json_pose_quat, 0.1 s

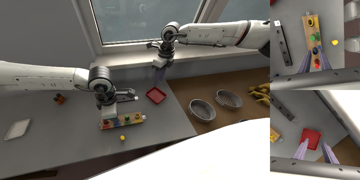R 480 -275 113, 0 0 -100, 52 -86 0, 50. L 351 13 59, 0 0 -100, -99 12 0, 28. Base. Camera 144 -23 493, 62 -19 -76, -30 -95 0
{"right": {"position": [0.480, -0.275, 0.113], "rotation": [0.001, 0.964, 0.268, -0.002], "gripper": 0.050}, "left": {"position": [0.351, 0.013, 0.059], "rotation": [0.001, 0.664, -0.748, -0.001], "gripper": 0.028}, "base": [0.000, 0.000, 0.000]}

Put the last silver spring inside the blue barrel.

{"left": {"gripper": 0.050}}
